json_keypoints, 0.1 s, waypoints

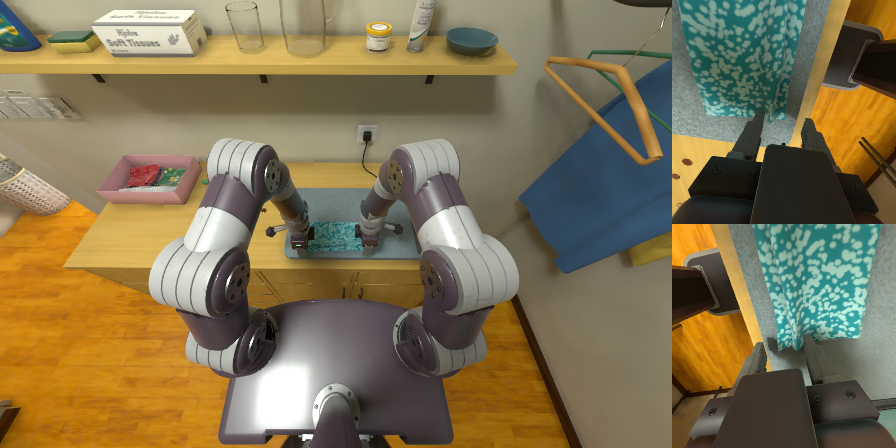R 387 -107 949, -1 0 -100, 100 0 -1, 54. L 378 116 950, 0 0 -100, -100 0 0, 54. Base. Head 0 57. Camera 12 0 1674, 54 0 -84, 0 -100 0
{"right": {"points": [388.0, -106.8, 1069.0, 350.4, -107.4, 949.3, 424.2, -107.2, 948.8]}, "left": {"points": [378.2, 116.1, 1070.1, 340.7, 116.5, 950.2, 414.8, 116.3, 950.0]}, "base": [0.0, 0.0, 0.000], "head": [0.001, 1.000]}

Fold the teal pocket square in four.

{"right": {"points": [381.5, -104.8, 1070.4, 342.6, -105.5, 951.0, 416.4, -105.3, 949.8]}, "left": {"points": [370.6, 115.5, 1070.6, 333.3, 115.1, 950.7, 407.4, 114.9, 950.5]}, "base": [-0.7, -1.0, 0.000], "head": [0.003, 0.997]}
